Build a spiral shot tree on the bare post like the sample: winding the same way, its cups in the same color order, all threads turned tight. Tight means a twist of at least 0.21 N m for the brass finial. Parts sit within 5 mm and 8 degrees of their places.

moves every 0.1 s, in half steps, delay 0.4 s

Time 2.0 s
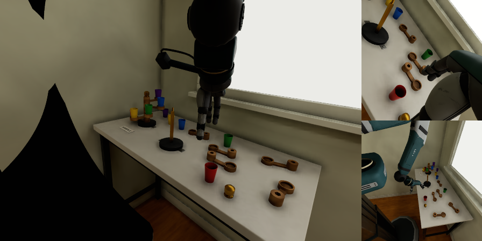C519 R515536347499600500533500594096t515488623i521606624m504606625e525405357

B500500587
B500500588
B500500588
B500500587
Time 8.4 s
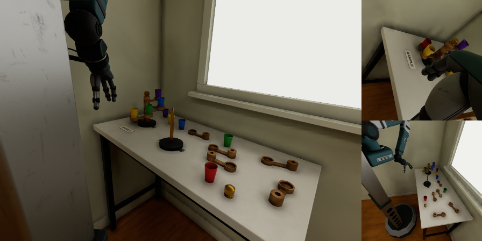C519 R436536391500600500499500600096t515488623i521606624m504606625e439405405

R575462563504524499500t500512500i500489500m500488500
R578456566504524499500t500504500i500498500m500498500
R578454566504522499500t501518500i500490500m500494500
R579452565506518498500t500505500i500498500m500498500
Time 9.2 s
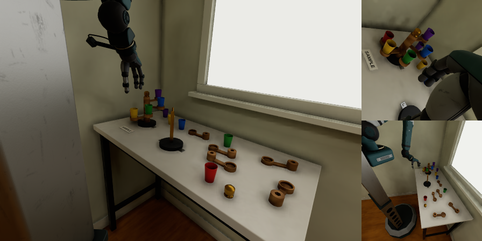C519 R458524411500600504524496597062t516511625i521586626m504589625e457387395

R578452563505512496500
R577452564503510498500
R577450564503510498500
R575450563506510498500
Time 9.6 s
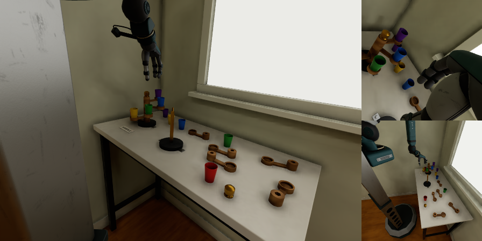C519 R473513425502600507534492594059t515510625i521584626m504585625e463376386

R575452563506508498500
R579462565505508496500
R582472568505508496500
R583490569505508496500
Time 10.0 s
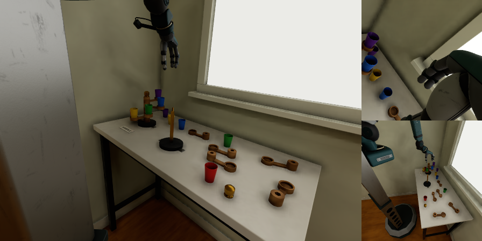C519 R489503439504599510541489591062t515508625i521585626m504585625e466371380

R580506569505506496500
R569518558503506498500
R552522543503504498500
R530514522
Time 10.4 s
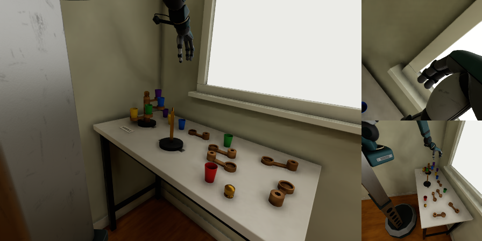C519 R506495454507599513546486587062t515508625i521585626m504585625e470372379

R511506507
hold
hold
hold
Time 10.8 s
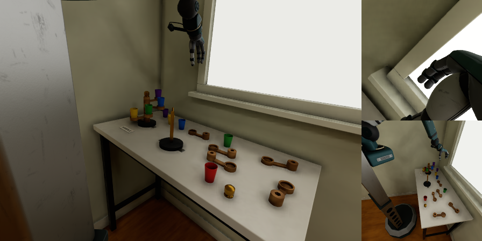C519 R519499465508599514549484586062t515508625i521585626m504585625e476381384

R499504498
R499512498e500510500
R500520500e500522500
R500528500e499530498
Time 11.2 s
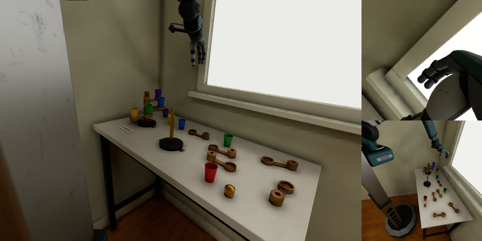C519 R519499466509599515549483585062t515508625i521585626m504585625e477383385

R500534500e499536498
R500542500e500542500
R500550500e502548503
R500552500e502548503
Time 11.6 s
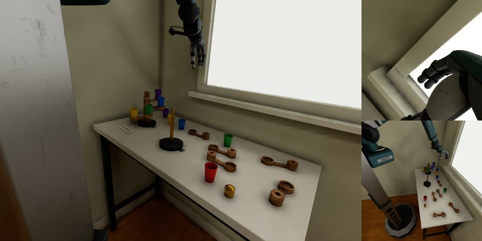C519 R519502466509599515549483585062t515508625i521585626m504585625e477385385

R500548500e501546502
R500542500e500544500
R500544500e500544500
R500544500e501544502
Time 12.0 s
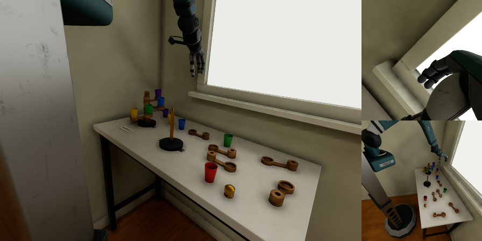C519 R519512466509599515549483586062t515508625i521585626m504585625e477394385

R500542500e500542500
R500542500e500542500
R500540500e500542500
R500538500e500540500
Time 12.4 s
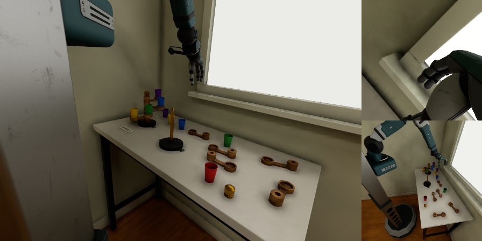C519 R519522466509599515549483585062t515508625i521585626m504585625e477404385

R500538500e499538498
R500542500e500542500
R500542500e500542500
R500542500e500542500
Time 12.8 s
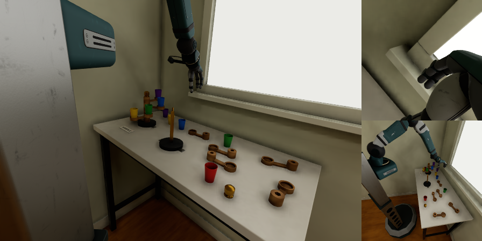C519 R519531466509599515549483585062t515508625i521585626m504585625e477413385

R500542500e500542500
R500542500e500542500
R500542500e500542500
R500540500e499540498
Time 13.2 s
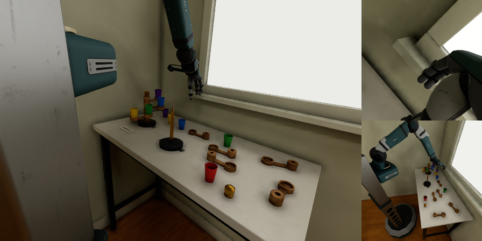C519 R519540466509599515549483585062t515508625i521585626m504585625e477421385

R499540498e499542498
R500544500e500544500
R500544500e500544500
R500544500e500544500
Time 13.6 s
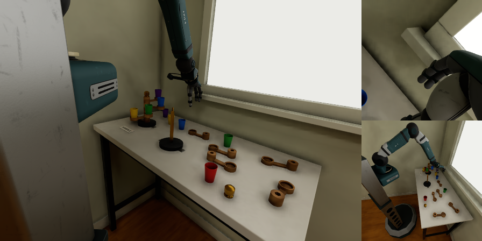C519 R519549466509599515549483585062t515508625i521585626m504585625e477430385

R500542500e500542500
R500540500e500542500
R500542500e500542500
R500542500e500542500
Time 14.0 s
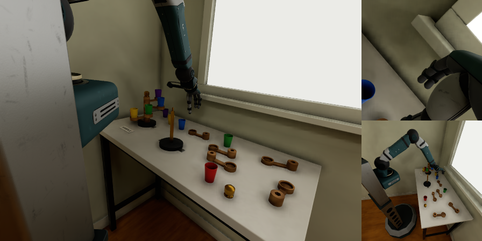C519 R519558466509599515549483585062t515508625i521585626m504585625e477440385

R500540500e500540500
R500534500e499536498
R500526500e496530495
R499518498e498522497
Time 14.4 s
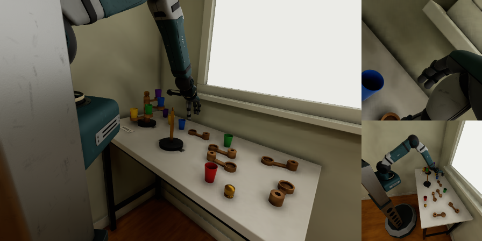C519 R519567466509599515549483586062t515508625i521585626m504585625e477449385

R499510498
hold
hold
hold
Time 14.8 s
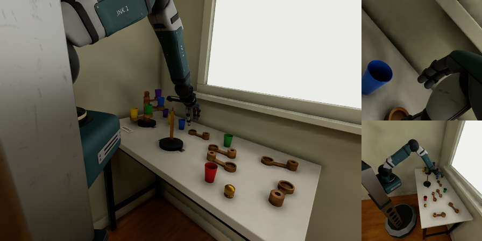C519 R519573466509599515549483585062t515508625i521585626m504585625e477456385

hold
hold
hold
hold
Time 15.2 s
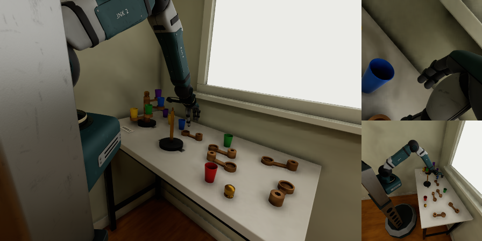C519 R519574466509599515549483586062t515508625i521585626m504585625e477457385

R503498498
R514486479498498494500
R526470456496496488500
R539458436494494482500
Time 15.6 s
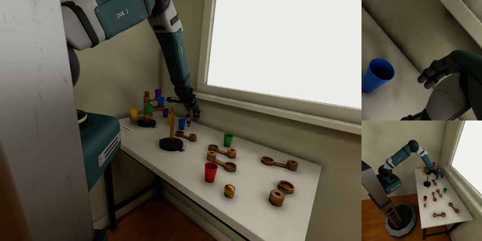C519 R519574466509599515549483586062t515508625i521585626m504585625e477457385

R546454426488492479500
R549460420487492477500
R552468415487494477500
R554478411485494478500
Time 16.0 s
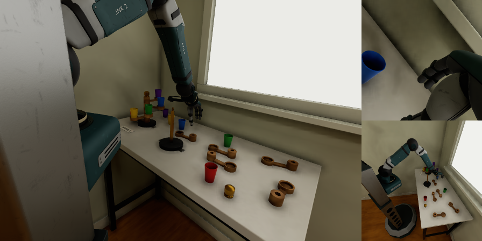C519 R523570459514598513546482587062t515508625i521585626m504585625e477454382

R557486411485496478500
R557494411484496480500
R556500410484498480500
R557508408484496480500
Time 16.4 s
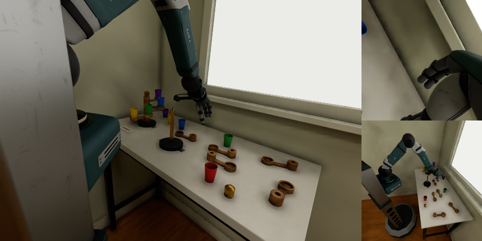C519 R534562442530595506538482591062t515508625i521585626m504585625e479445372

R556520412481496479500
R547546424479490476500
R537568440477486477500
R523572464479486481500
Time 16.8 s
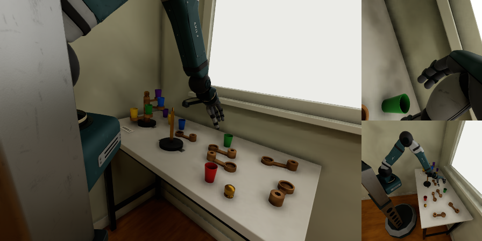C519 R546560424544590497533487593062t515508625i521585626m504585625e482442364

R511560481486488486500
R502536493
R500512497498498497500
hold
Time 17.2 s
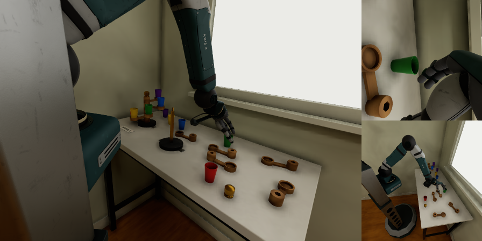C519 R556571409558580488524496597062t515508625i521585626m504585625e490446362

R500500500500500500500
R498502501t501503500i500496500m500495500
R498514501
R500528500t500503500i500496500m500495500
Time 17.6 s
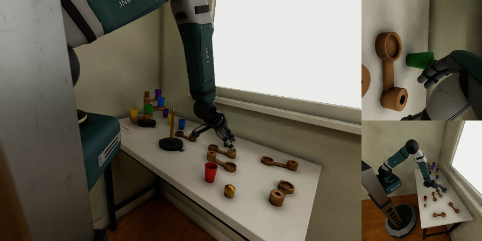C519 R557577408563576488520500598062t515508625i521585626m504585625e494453365

R500536500t500504500i500496500m500495500
R500534500t500504500i500495500m500495500
R499526498i500495500m500495500
R500516500t500504500i500495500m500495500
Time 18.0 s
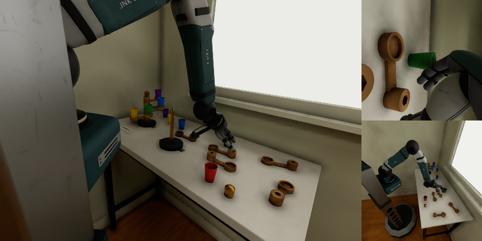C519 R556579408563577488520500598056t515510625i521582626m504581625e495454365

Rt500504500i500494500m500495500
Rt500504500i500494500m500495500
R498500501t500505500i500494500m500495500
Rt500505500i500493500m500495500
